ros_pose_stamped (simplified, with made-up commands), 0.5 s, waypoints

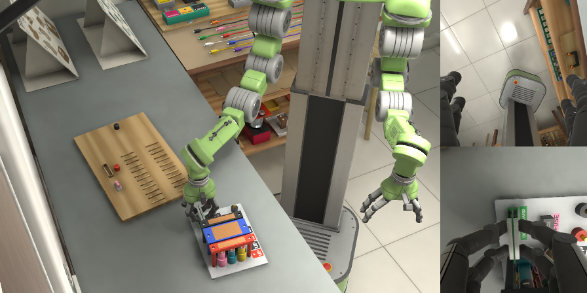R 579 -265 64, 0 1 -100, -57 82 1, 7, tips 18 -12 145, 18 11 146, -18 12 145, -18 -11 146. L 490 274 160, 0 0 -100, 31 -95 0, 126, tips 18 74 147, 18 -74 147, -18 -74 147, -18 74 147. Base. Camera 1603 145 1415, -68 -23 -70, -31 95 -1
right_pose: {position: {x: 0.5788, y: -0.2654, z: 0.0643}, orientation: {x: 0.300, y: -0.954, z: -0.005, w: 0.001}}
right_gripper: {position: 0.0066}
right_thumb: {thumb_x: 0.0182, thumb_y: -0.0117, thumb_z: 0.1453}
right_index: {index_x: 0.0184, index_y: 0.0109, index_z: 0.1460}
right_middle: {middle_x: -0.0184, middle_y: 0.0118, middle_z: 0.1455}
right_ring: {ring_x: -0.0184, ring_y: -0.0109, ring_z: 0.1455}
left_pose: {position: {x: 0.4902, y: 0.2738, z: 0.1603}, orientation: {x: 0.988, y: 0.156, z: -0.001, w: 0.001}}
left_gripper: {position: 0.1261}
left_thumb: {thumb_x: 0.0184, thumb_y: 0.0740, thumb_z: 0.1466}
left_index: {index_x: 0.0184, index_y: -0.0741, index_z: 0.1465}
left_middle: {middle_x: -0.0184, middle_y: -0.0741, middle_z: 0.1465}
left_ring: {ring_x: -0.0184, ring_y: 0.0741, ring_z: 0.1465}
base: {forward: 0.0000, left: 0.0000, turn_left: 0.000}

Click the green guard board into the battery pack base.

right_pose: {position: {x: 0.5746, y: -0.2648, z: 0.0479}, orientation: {x: 0.300, y: -0.954, z: -0.005, w: 0.006}}
right_gripper: {position: 0.0000}
right_thumb: {thumb_x: 0.0182, thumb_y: 0.0124, thumb_z: 0.1317}
right_index: {index_x: 0.0184, index_y: -0.0249, index_z: 0.1229}
right_middle: {middle_x: -0.0184, middle_y: -0.0226, middle_z: 0.1242}
right_ring: {ring_x: -0.0184, ring_y: 0.0236, ring_z: 0.1235}
left_pose: {position: {x: 0.4904, y: 0.2739, z: 0.1602}, orientation: {x: 0.988, y: 0.156, z: -0.001, w: 0.000}}
